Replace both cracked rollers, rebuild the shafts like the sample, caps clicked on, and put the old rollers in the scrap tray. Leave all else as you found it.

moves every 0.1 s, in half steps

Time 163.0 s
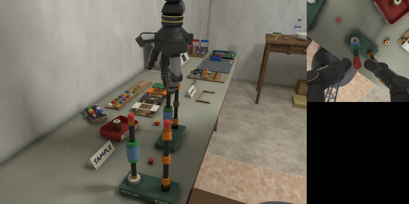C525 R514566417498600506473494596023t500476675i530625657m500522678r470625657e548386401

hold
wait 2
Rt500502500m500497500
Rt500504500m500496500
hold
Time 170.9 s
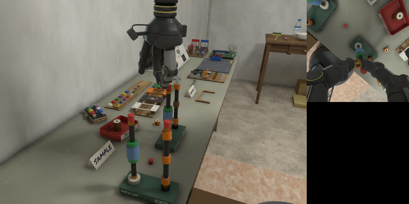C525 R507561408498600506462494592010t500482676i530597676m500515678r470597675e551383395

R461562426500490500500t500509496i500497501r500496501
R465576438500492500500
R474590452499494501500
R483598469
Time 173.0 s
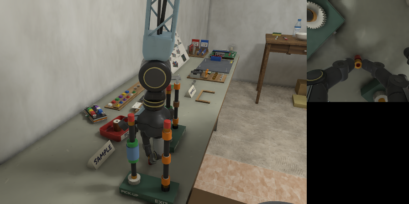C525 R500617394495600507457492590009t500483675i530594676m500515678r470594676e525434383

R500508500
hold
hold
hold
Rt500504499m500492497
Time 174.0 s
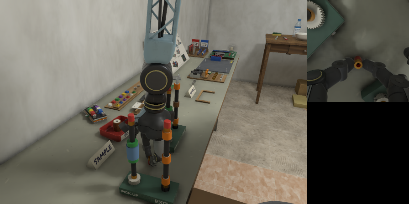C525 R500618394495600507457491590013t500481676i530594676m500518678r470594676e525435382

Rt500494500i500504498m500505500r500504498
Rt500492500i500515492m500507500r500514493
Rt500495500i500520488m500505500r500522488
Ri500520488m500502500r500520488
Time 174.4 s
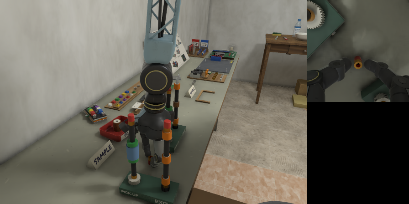C525 R500618394495600507457491590025t500475676i530607670m500523678r470607670e525435383

Ri500516489r500515490
Ri500510492r500509492
Rr500506495
Ri500503497r500504497
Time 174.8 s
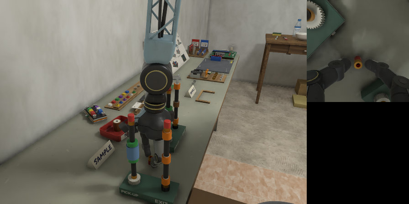C525 R500618394495600507457491590026t500475676i530621661m500523678r470622659e525435383

Ri500503497
R501496501t500498500i500503497m500501500
R501474501t500497500i500503497m500503500
R500448500t500497500i500503497r500502498
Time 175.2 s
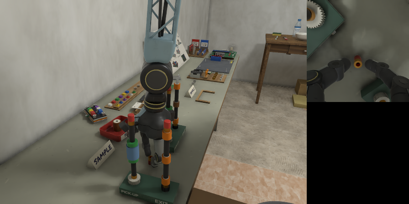C525 R500617394495600507457491590028t500473676i530619662m500524678r470623659e525434383

R500422500i500503497r500502498
R500406500i500503497
R500396500i500503497
R501392501i500504497r500503497
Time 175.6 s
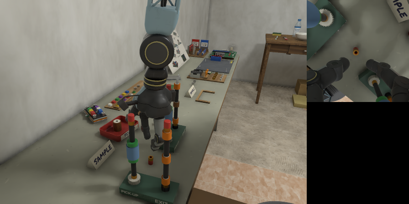C525 R500599394494600507457491590031t500472676i530617664m500526678r470623659e531417382

R501392501e548406502
R501392501e551408505
R503392506i500505496e554410505
R506392511i500505496e557412511
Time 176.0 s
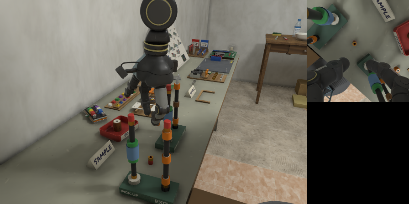C525 R500577394494600507457491590031t500472676i530621661m500526678r470623659e541398383

R515400528500502497500i500504496
R525410546500504497500
R536432569500508497500i500503497
R543452581500510497500i500503497
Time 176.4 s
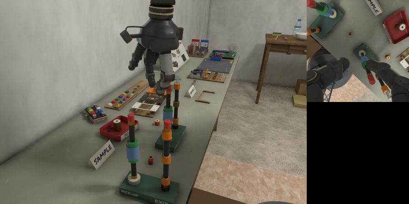C525 R505559402495600507460492591031t500472676i530621660m500526678r470623659e552382390

R548476591500512497500
R549490596497512497500
R551500597497512497500
R551502597499512499500i500503497
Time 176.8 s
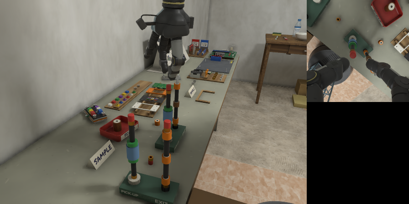C525 R515555421497600506468493594031t500472676i530621661m500526678r470623659e556378405

R545506586500510497500
R538510570501510499500
R525518546i500503497
R513524524500502500500
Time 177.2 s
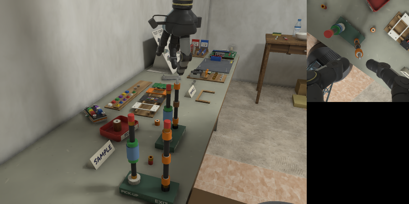C525 R523558436498600506474494596031t500472676i530619662m500526678r470623659e557378416

R504518507i500503497
R500508503i500506494
hold
hold
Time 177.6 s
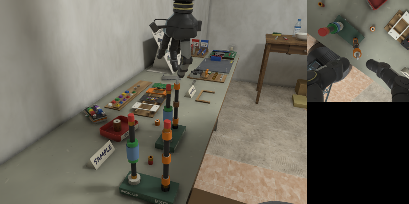C525 R523560437498600506473494596031t500472676i530619662m500526678r470623659e555380418

hold
R500516500
R500534500i500506495
R499552501i500503497
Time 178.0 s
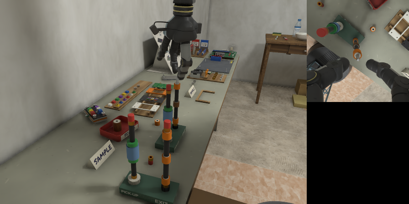C525 R523563437498600506473494596031t500472676i530620661m500526678r470623659e553382418

R499556501i500503497
R501546501i500503497
R501530499
hold
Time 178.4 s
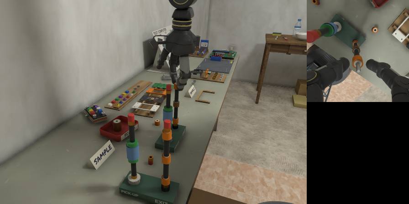C525 R523572437498600506473494596031t500472676i530624658m500526678r470623659e547390420

hold
R501500501
hold
hold
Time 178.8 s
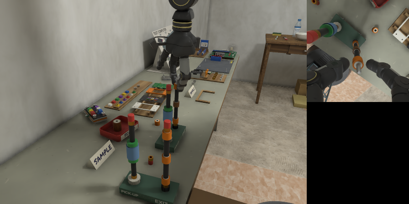C525 R523573437498600506473494596031t500472676i530624657m500526678r470623659e547390420

Rt500503500m500496500r500502498
Rt500505500m500494500
hold
Rt500505500m500494500
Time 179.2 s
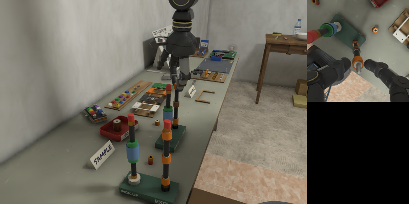C525 R523573437498600506473494596023t500475676i530624657m500522678r470622660e547390420

Rt500505500m500494500
Rt500505500m500494500
Rt500501500m500498499
Rt500503499i500498502m500493497r500502498
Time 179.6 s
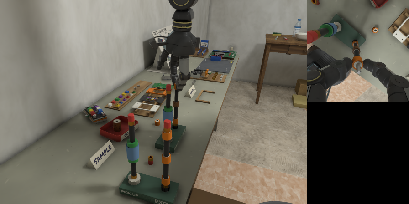C525 R523573437498600506473494596017t500478676i530624657m500519679r470622660e547390420

Rt500507497i500493506m500487494r500498502
Rt500509496m500484493r500494505
R500490500i500492506m500485494r500492506
R501472499t500509497i500492506r500491506
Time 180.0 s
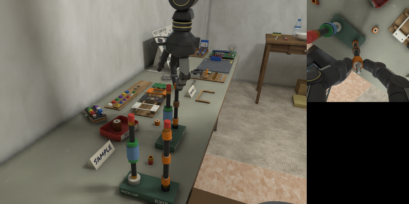C525 R523572437498600506473494596015t500479675i530618663m500518678r470616664e547390420

R501452499i500492506m500485495r500493505
R501438499i500492505r500492505
R503438506i500492505r500492505
R510450518i500492505
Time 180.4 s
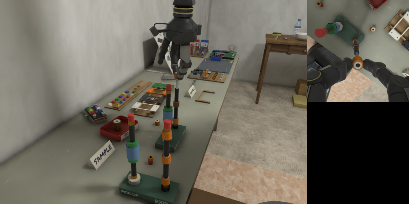C525 R523561437498600506473494596015t500479675i530608670m500518678r470606671e554381418

R523470539i500492505r500494503
R536488563i500492504r500495502
R545508580
R549522587i500496502m500485494r500495502
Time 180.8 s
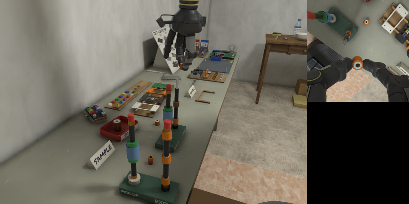C525 R530558448498600506473494596015t500479676i530598675m500518678r470599674e560378427

R543544576i500496502r500495502
R532568556
R519590532
R507602513
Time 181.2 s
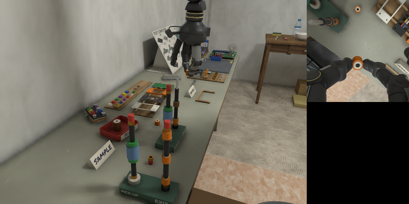C525 R536571460498600505473494596015t500479676i530595676m500518678r470595676e556388442

R503606503
R500606500
R500606500
R499606499
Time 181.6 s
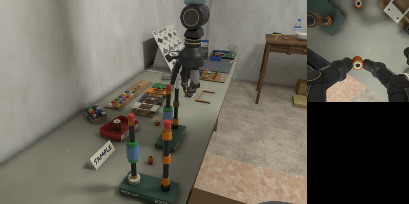C525 R537592461499600505473494596015t500479676i530595677m500518678r470595676e544408448

R500604500
R500598500
R500580500
R500556500
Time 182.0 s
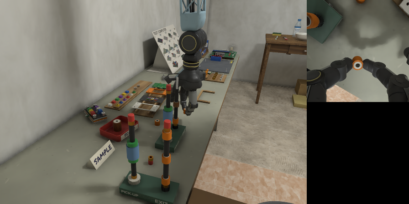C525 R537612460499600505473494596015t500479676i530595677m500518678r470595676e537427452

R500530500e487532496
R503512500e491514492
R500502500e497502494
hold
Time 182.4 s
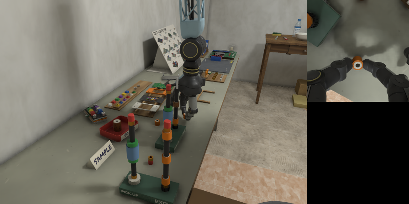C525 R537616460498600506473494596015t500479676i530595677m500518678r470595676e535431452

hold
R500508500
R500518500
R500522500
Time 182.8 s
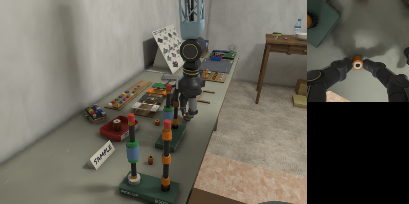C525 R537618460498600506473494596015t500479676i530595677m500518678r470595676e535433452

R500516500
hold
hold
hold
Rt500507498m500489496
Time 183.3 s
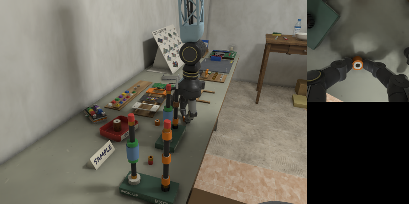C525 R537620460498600506473494596015t500479676i530595677m500518678r470595676e535435452

Rt500502499m500496499
Rt500499500m500501500
hold
Rt500499500
Rt500499500m500501500
Rt500496500m500503500
Rt500492500i500510495m500508499r500510495
Rt500486500i500517491m500511499r500517491
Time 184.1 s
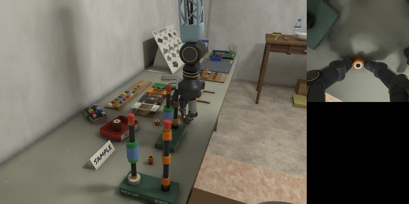C525 R537620460498600506473494596023t500476675i530596676m500522678r470596675e535435452

Rt500485500i500521487m500509500r500517491
Rt500486500i500519487r500516489
Rt500489500r500514489
Rt500493501i500508493r500511491
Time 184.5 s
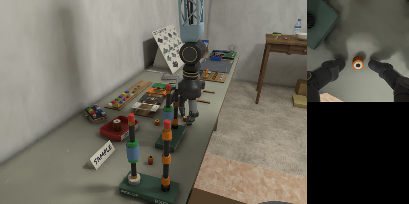C525 R537620460498600506473494596045t500462675i530620661m500531678r470617663e535435452

Ri500504496
Rt500498501i500503497r500504497
R500498500t500500501
R500492500t500501501
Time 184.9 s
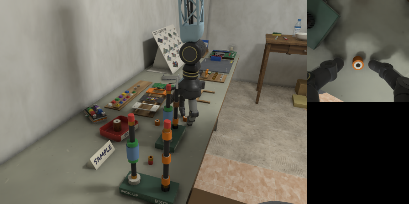C525 R537620460498600506473494596048t500460676i530621661m500531678r470625657e535434453

R500482500t500503501i500505496
R501474501t500506500
R501480501
Rt500504500i500501499
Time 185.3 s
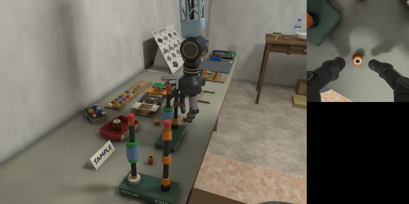C525 R537616461498600506473494596044t500464676i530625657m500531678r470625657e536431452

hold
hold
hold
R500490500t500504500m500497500
R500478500t500506500m500495500
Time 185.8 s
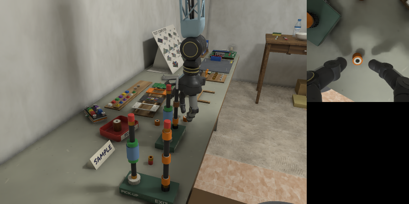C525 R537615461498600506473494596041t500467676i530625657m500531678r470625657e536430452

R500454500
R501434499t500506500m500495500
R500412500t500505500m500495500
R501400499t500503499i500499501m500496499r500499501
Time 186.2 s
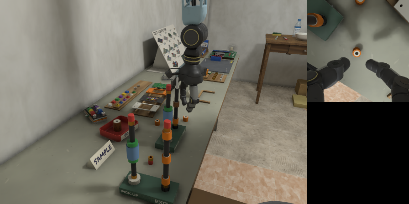C525 R537603460498600506473494596028t500473676i530625657m500525678r470625657e540418450

R500394500t500506498i500496503m500492497r500495504
R500394500t500501500i500500499m500500501r500499500
R500396500t500503499i500499500m500496499r500499501
R501396499t500499501i500503498m500502502r500503497
